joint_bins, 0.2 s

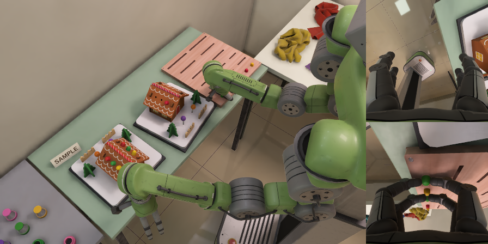R joints 3 -35 81 50 19 -129 56, 404 -327 10, -14 -45 -88, 96 -29 0, 12, tips 18 -16 130, 18 13 131, -18 9 128, -18 -9 129. L joints 20 -19 90 46 110 159 -133, 460 337 135, 0 0 -100, 74 -67 0, 126, tips 18 74 147, 18 -74 147, -18 -74 147, -18 74 147. Torso joints 715. Base. Camera 236 586 1100, 21 -52 -83, -92 -38 0

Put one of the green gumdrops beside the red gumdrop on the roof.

128 126 133 129 131 123 130 0 128 128 128 128 128 128 128 128 129 128 127 128 128 128 128 128 128 128 128 255 128 128 128 128 128 128 128 128 128 128 128 128 128 128 128 128
